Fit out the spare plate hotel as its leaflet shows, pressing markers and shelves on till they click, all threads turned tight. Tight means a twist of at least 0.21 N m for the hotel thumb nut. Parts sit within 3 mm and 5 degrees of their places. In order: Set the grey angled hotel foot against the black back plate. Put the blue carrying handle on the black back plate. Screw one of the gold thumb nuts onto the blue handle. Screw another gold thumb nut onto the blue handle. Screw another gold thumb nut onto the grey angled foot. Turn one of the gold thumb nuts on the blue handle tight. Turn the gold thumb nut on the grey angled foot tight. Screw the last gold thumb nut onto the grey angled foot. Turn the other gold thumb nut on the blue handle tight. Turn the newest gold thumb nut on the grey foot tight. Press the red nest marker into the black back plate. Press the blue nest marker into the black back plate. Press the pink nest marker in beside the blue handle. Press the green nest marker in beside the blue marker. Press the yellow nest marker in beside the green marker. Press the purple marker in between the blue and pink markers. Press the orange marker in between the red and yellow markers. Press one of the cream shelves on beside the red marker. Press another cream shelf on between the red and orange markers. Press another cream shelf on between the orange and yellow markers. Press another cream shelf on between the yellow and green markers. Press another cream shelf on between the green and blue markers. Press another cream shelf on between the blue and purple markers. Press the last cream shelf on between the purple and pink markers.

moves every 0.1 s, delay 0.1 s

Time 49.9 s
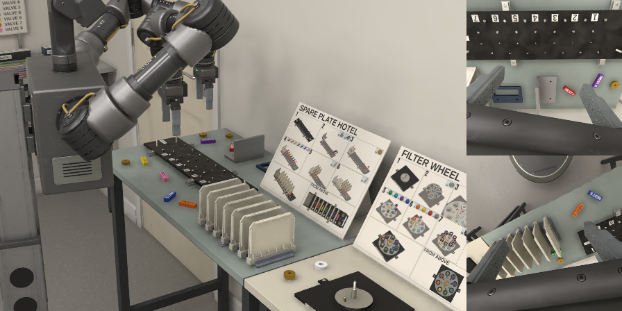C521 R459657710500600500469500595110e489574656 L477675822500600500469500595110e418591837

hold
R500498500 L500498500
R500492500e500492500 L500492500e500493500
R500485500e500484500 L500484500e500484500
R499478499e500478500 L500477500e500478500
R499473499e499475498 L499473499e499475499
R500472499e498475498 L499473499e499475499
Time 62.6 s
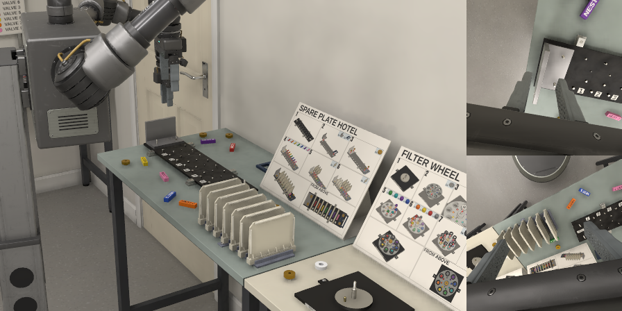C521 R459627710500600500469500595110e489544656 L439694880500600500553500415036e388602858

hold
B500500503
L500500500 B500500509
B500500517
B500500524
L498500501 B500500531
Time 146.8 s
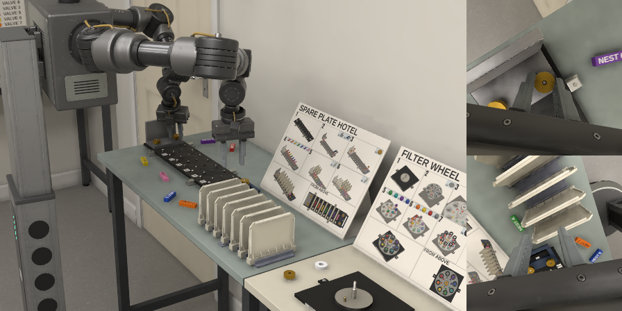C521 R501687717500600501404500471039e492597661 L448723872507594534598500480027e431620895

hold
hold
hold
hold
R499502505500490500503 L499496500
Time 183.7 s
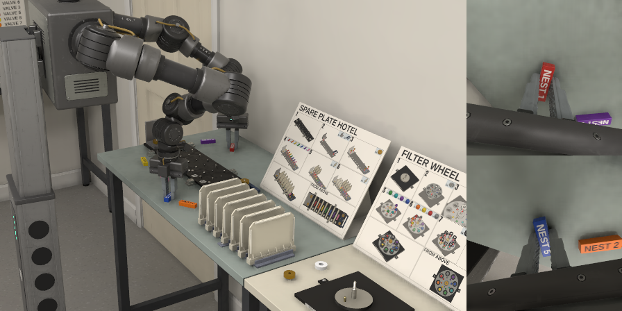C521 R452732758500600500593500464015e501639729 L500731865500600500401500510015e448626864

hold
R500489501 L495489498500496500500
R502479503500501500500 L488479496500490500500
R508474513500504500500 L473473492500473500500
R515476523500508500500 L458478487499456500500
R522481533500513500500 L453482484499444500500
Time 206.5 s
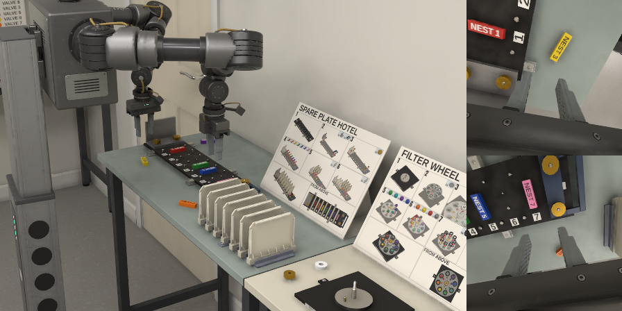C521 R488699760500600500552500415040e509604710 L423713837500600500411500455036e434621891

R517482440 L499524478500517500500e514519475
R517482441 L500515491499508500500
R516482443 L499506498
R515483444
R514484446e473489443
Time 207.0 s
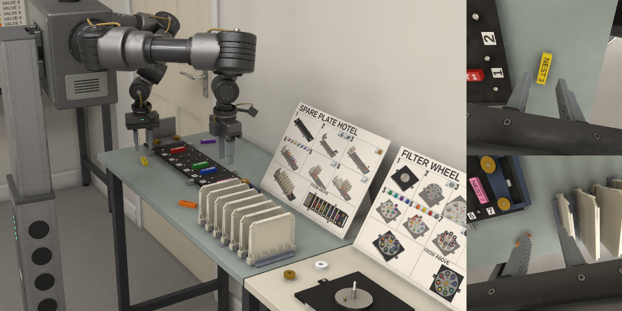C521 R497690731500600500552500415040e501597676 L423720831500600500405500470036e437626885

R512487454e476490457
R510490467e481496468
R506494483e490498485
hold
hold
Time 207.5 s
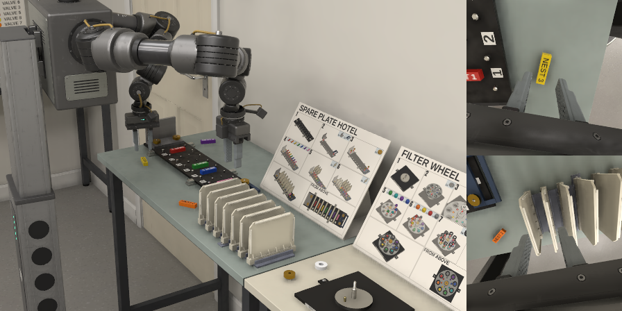C521 R501686717500600500552500415040e492595661 L423719831500600500405500470036e437626885

hold
hold
L500509499
L501518500
L500523501
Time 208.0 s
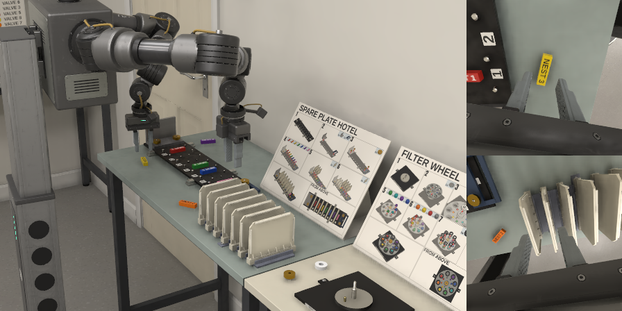C521 R501686717500600500552500415040e493595662 L423723830500600500405500470036e436629885

L500522501
L500519501
L500514500500499499464
L500508500
L500503500500500500500
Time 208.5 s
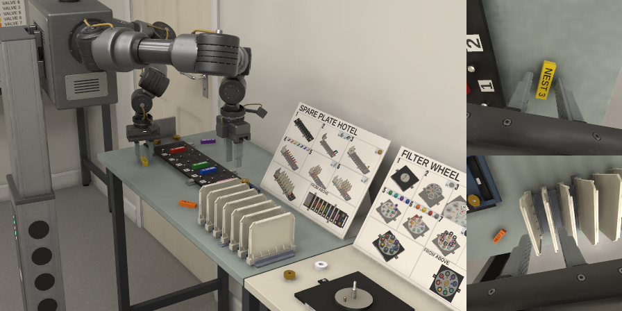C521 R501686717500600500552500415040e493595662 L423731831500600500405500469019e433636886

L500501500
hold
hold
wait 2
L500489500
L502477500500498500500
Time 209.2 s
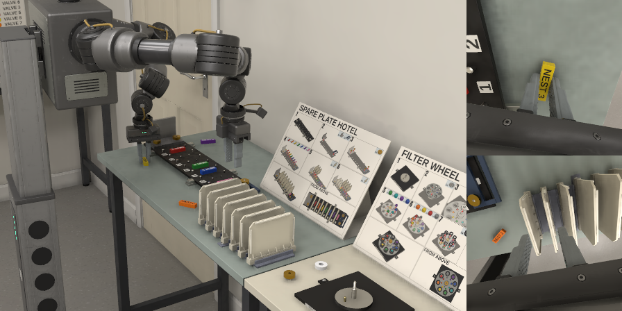C521 R501686717500600500552500415040e493595662 L423730831500600500405500470015e433635886

L511465498500490500500
L522463496500478500500
L534472495501464500500
L540486494500453501500
L542497493500447500500
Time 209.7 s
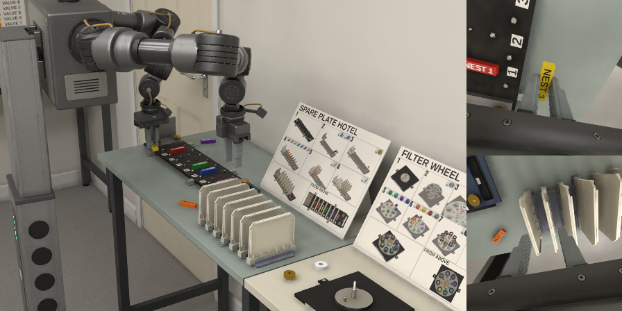C521 R501686717500600500552500415040e493595662 L435716829500600500428500431015e439622884

L541502494500446499500e506498491
L539505494500446499500e506502489
L539506494500446499500
L541508493500446500500
L540510494500450500500
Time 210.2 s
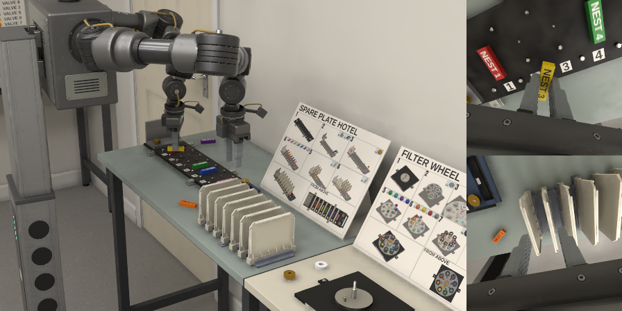C521 R501686717500600500552500415040e493595662 L455719826500600500513500401015e441624879

L532513495500461499500
L520514497500475499500
L509511499500488499500
L505506500500495499500
L502503500
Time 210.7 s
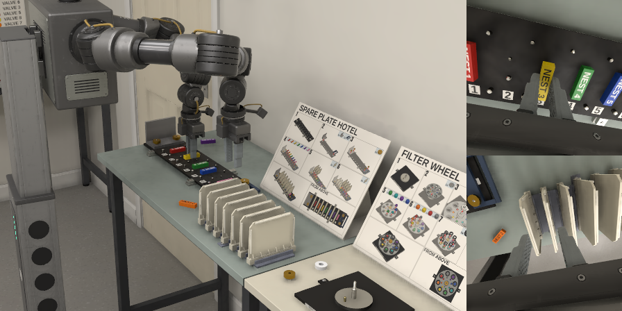C521 R501686717500600500552500415040e493595662 L465724825500600500552500414015e442629875

hold
L500500499500500500500
hold
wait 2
L500501500
L500502500
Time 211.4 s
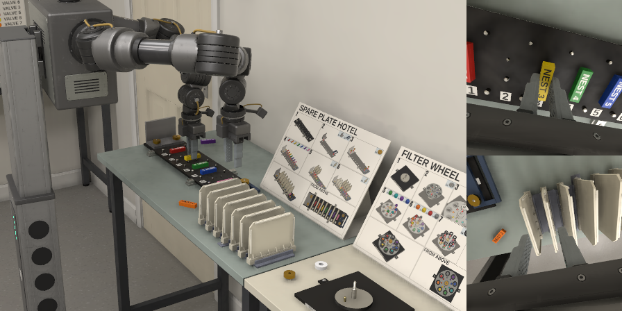C521 R501686717500600500552500415040e493595662 L465724825500600500552500415015e442629874

L500505500
L500507500
L500509500
L500510500
L500509500
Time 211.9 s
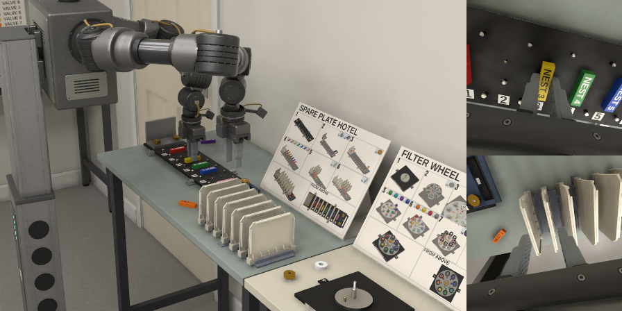C521 R501686717500600500552500415040e493595662 L465727824500600500552500415015e442631873

L500511500
hold
hold
L500506500
L500501500
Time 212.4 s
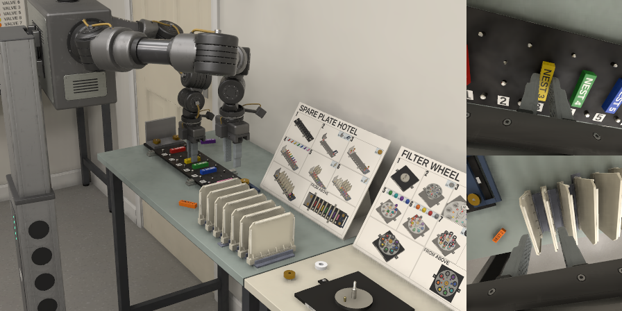C521 R501686717500600500552500415040e493595662 L465727824500600500552500415015e442631873

L500499500
L500497500
L500496500
hold
hold
L500498500
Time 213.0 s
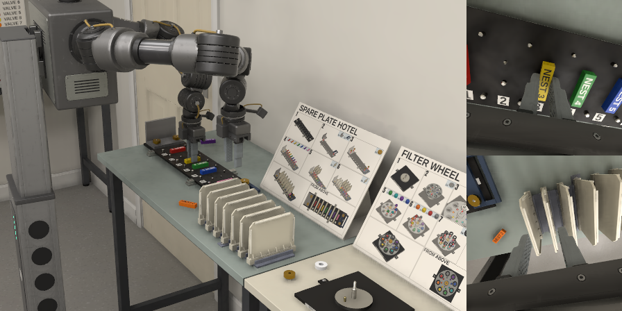C521 R501686717500600500552500415040e493595662 L465727824500600500552500415015e442631874

L500500500501500500521
hold
L500501500
L500501500500500500500
hold
hold
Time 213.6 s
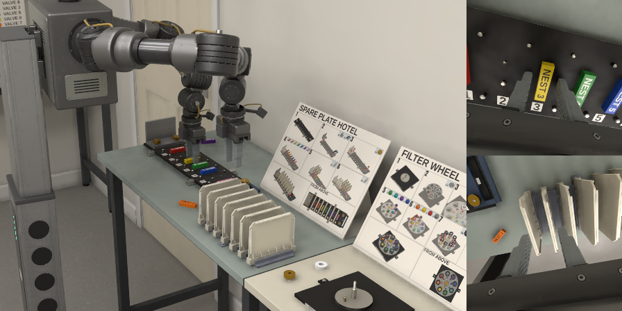C521 R501686717500600500552500415040e493595662 L466727824500600500552500415036e442631873

L499498501
L499487502
L501476506500501500500
L505472522500503500500e497474520
L509476542500505500500
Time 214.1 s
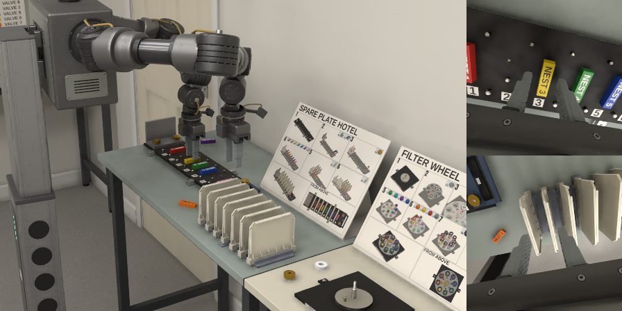C521 R501686717500600500552500415040e493595662 L466721826500600500552500414036e442626877

L512487558500508500500
L513497564500510500500
L513503566500511500500
L514505565500512500500
L513505563500511501500
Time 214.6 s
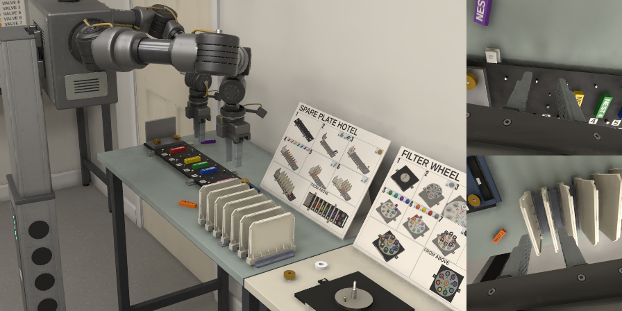C521 R501686717500600500552500415040e493595662 L471717852500600500540500408036e434619891

L513504560500510500500
L510503550500507500500
L508503538500505500500
L504502520
hold
